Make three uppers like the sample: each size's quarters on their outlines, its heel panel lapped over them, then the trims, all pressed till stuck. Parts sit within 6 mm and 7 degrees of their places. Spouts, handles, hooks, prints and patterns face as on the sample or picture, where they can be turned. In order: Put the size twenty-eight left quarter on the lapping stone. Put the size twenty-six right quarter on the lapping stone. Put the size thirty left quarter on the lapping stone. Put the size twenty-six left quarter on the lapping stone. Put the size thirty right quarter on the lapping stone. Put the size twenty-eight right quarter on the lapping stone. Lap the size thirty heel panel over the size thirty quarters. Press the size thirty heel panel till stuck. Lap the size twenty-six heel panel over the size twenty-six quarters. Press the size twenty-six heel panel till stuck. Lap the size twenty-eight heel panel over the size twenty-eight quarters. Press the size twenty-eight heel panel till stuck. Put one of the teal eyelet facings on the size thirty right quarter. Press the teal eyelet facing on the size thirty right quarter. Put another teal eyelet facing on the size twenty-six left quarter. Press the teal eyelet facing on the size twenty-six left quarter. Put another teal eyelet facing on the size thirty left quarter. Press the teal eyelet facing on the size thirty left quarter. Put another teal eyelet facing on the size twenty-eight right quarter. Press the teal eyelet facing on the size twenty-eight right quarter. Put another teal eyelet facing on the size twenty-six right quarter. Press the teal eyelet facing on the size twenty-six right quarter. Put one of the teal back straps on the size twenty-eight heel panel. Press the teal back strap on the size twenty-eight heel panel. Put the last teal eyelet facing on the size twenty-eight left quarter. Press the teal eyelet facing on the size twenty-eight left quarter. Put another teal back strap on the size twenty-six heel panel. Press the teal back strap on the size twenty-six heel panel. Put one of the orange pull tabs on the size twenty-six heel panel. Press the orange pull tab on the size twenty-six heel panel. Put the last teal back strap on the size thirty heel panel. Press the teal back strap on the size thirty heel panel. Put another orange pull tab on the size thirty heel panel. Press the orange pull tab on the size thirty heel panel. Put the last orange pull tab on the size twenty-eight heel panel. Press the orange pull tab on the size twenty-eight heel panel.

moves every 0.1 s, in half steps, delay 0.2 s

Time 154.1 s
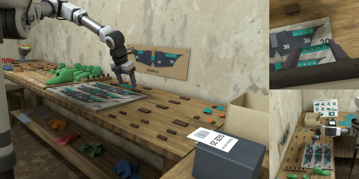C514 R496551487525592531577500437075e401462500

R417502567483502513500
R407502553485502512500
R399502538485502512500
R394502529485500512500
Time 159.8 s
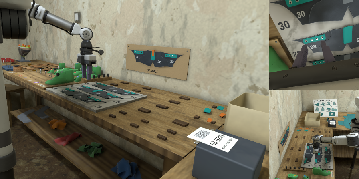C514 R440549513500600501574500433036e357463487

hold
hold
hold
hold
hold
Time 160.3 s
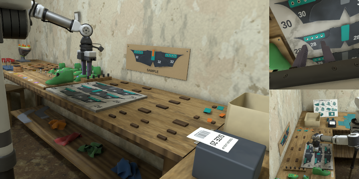C514 R440547513500600500574500433036e357462487

R499502502
hold
R500500500
hold
B500499500
B501496500
B504489500
B507481500
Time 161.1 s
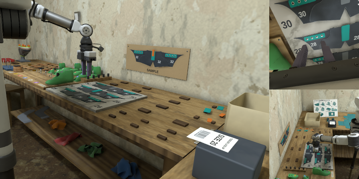C514 R440547513500600500574500433036e357462487

B510474500
B512469499
B513465499
B514462500
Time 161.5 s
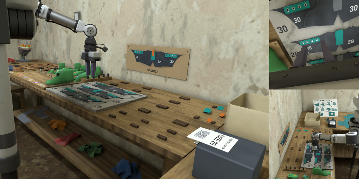C514 R449547511500600500574500433036e368462484

B514461500
B514462500
B513464499
B511468499
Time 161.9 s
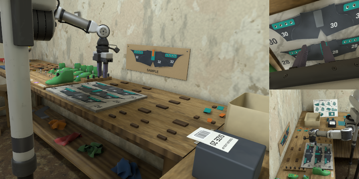C514 R466547507500600500574500433036e385462481

B509474500
B507481500
B505488500
hold
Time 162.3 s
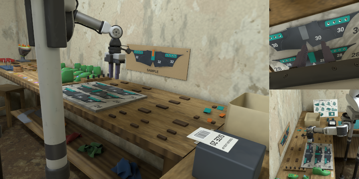C514 R479547504500600500574500433036e396462478

hold
hold
R511488495 B500499500
R527480486500498500500
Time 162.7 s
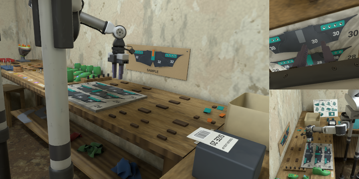C514 R482547504500600500574500433036e399462478

R556484470500496500500
R580494457500494500504
R592500450500492500500
R596500449500492500500
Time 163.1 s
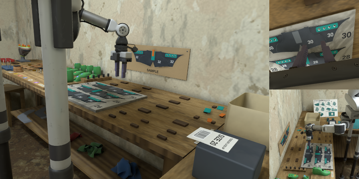C514 R488544501500600500575500434036e404460479

R598498448500494500500
R596500449500494500500
R596502449500492500500
R596500449499492498500
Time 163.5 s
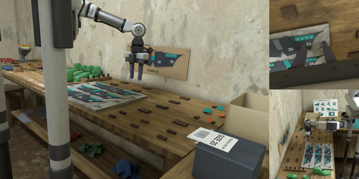C514 R512544488500600500579500438040e427460488

R596500449499492498500
R596500449500492500500
R596500449500494500500
R596500449499494498500
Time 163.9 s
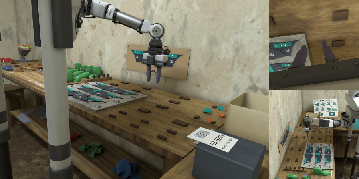C514 R530544478500600500582500443040e443460490

R596500449501492498500
R596500449502492499500
R596500449500494500500
R596502449499494498500
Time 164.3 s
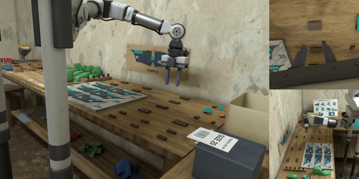C514 R553544466500600500585500448040e471463487

R596504449499492498500
R592512450500492500500
R580534457502494499500
R563556466501496498500
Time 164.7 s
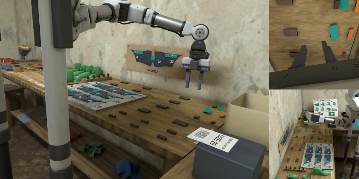C514 R574544455500600500588500453040e492468479

R536560480
R513550494
R502526501
R500508500500500500500
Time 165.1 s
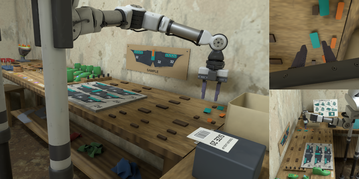C514 R585555448500600500589500455040e501475474

hold
hold
hold
hold
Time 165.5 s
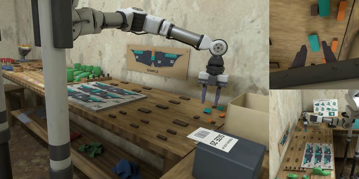C514 R585557448500600500589500455040e501476474

R499500502
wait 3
R502518506500500500496
R505536509
R504538507
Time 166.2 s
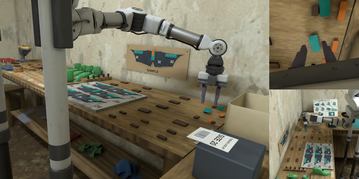C514 R585558449500600500589500455040e501477474

R501528502
hold
R500504500
hold
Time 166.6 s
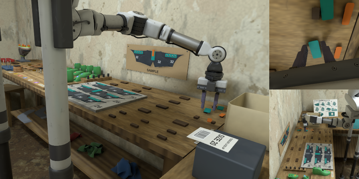C514 R586565450500600500589500455036e502480474

R500500500500500500479
hold
hold
hold
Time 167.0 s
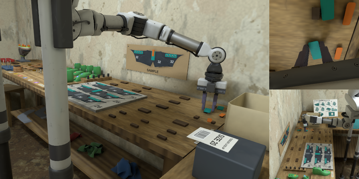C514 R586565450500600500589500455025e502480474

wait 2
R498478501
R494454502
R470440510500502500500
R442442516500504500500
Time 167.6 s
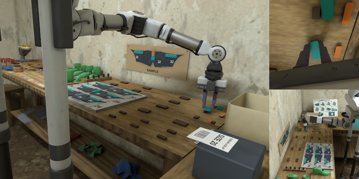C514 R585560450500600500589500455025e501477474

R418460525500504500500
R404480528498506501500
R398494530499506502500
R398500528499506502500
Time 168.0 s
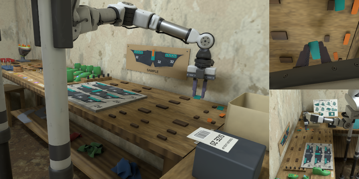C514 R572552454501600501588499453025e491470480

R398502528500506500500
R396500529500506500500
R395500527
R397500526499504502500
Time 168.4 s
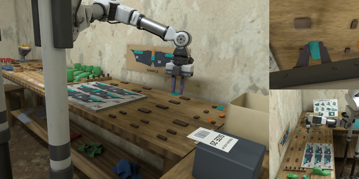C514 R547551461501600500586500448025e465463489

R399500524498506501500
R398500522500506500500e390512507
R395500519501506502500e385528505
R395500519501506502500
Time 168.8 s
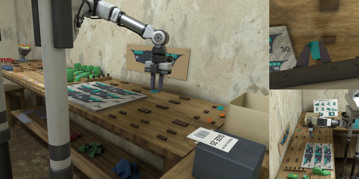C514 R524551467501600500584499445025e442462490

R397500518500506500500
R397500516498504501500
R396500514498504501500
R396500514501504502500
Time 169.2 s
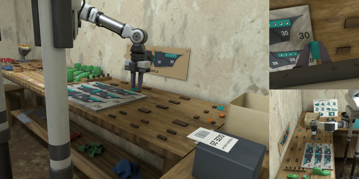C514 R502551470501600500581499442025e417462486

R395500512501506502500e385510445
R395500510e379530436
R395500510500504500500e389520423
R395500510500506500500
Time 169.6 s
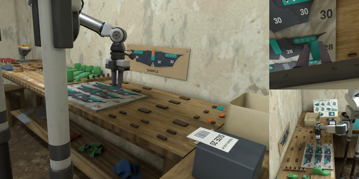C514 R479551473501600500579500439025e393464474

R395502510
R395504510501504502500
R399512509501504502500
R411522508501504502500
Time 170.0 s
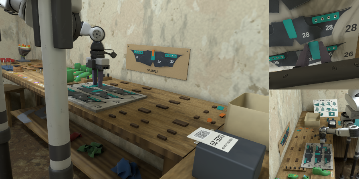C514 R456552475501600500577500436025e373463453

R443532505500504500500
R474536503
R492524502
hold
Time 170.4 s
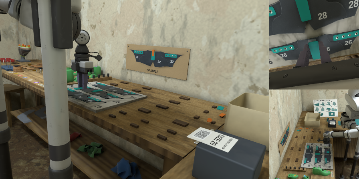C514 R443558476501600500575500434025e366465441

hold
hold
R501510502
R501518502502500499500
R501518502
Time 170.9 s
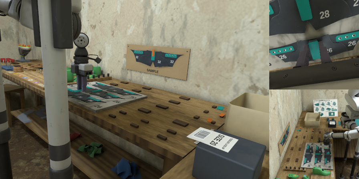C514 R443559477500600500575500434025e366466442

R500512500
hold
R500502500500500500510
R500500500500500500506
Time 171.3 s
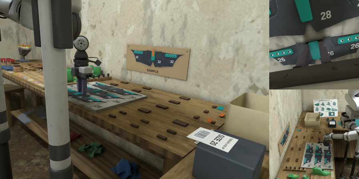C514 R443562477501600501575500434025e366468443

hold
hold
hold
R500494500
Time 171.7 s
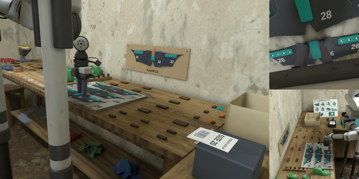C514 R443562477501600501575500434035e366468443

R498488499
R491490490498500501500
R485494483
R488496487
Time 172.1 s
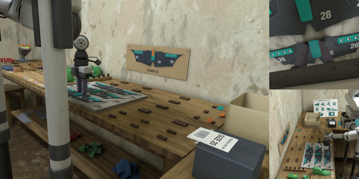C514 R443561477501600501575500434031e366467442

hold
hold
R500502500498500501469
hold
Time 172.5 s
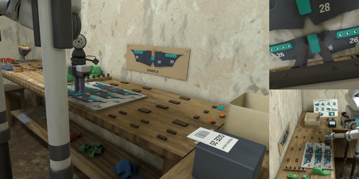C514 R440560474500600500575500434031e364466439

hold
hold
hold
hold
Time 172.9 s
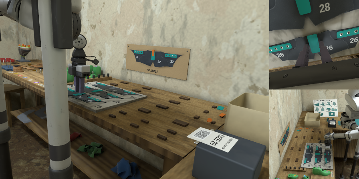C514 R440560474500600500575500434020e365466439

hold
R500508500
R500518500
R500526500
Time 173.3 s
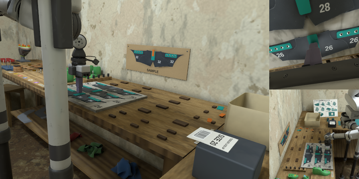C514 R440561474500600500575500434000e365466440

R500526500
R500526500
hold
R500526500500500500500
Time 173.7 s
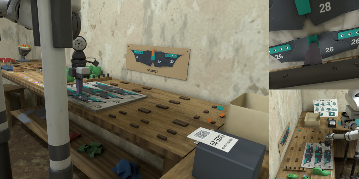C514 R440562474500600500575500434000e365467440

hold
hold
R500502500
R504476501
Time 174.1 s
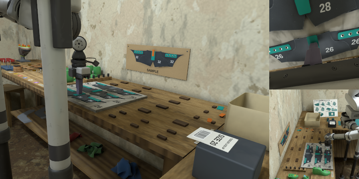C514 R440562474500600501575501434000e365467440

R530448502
R558436501500498500530
R586456503500496500500
R604480507500496500500
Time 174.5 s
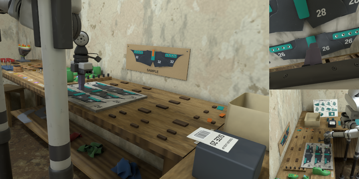C514 R447554474500600500576500434000e368462444

R612494507500496500500
R611498505500496500500
R611500505500494500500
R611502505
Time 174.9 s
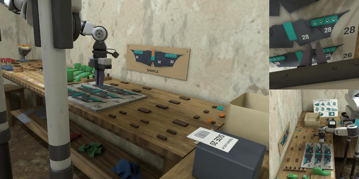C514 R470551476500600500578500437027e385463466

R611502505499496498500
R609500505499496498500
R609500505500496500500
R611500505502496499500
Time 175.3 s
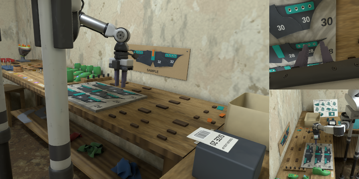C514 R494551477500600500580500440030e408465483

R613500502502494499500
R612500498
R609502491499496498500e605522519
R608502485499494498500e603520511
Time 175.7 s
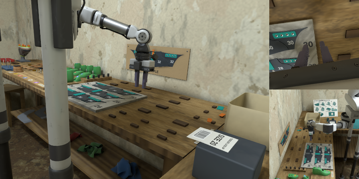C514 R518551477499600500582501442030e432468491

R608500479502494499500e607516504
R606500469502494499500e607512496
R600500458500492500500
R595500447499492498500
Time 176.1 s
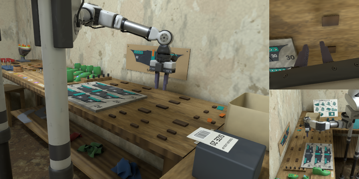C514 R539551473499600500584500446030e450471493

R588500434501492498500
R576500423502492499500
R565500412500492500500
R554500404499492498500
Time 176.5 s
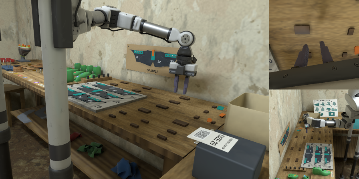C514 R561551458500600500588501452030e477473487

R550500401499492498500
R547502400500494500500
R544512403500494500500
R539522415499492498500
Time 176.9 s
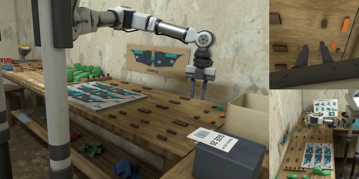C514 R572551437500600500590500457030e494474479

R526534445
R512538474
R502526493500500500500
R502508499
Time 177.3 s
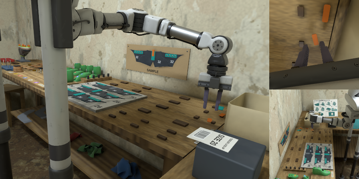C514 R578558424500600500592500460030e503478472

hold
hold
R500514500500500500496
R500528500
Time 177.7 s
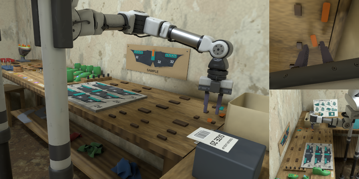C514 R578559424500600500592500460030e504478472

R500534500
R500532500
R500522500
R500514500
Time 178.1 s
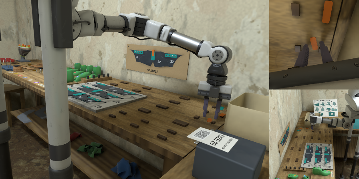C514 R578565424500600500592500460026e505482471

R500508500
hold
R500504500500498500482
hold
R501504502500500500500
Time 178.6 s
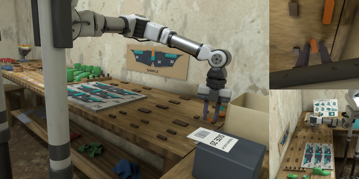C514 R578567424500600500592500460026e505483471

hold
R498504501
hold
hold
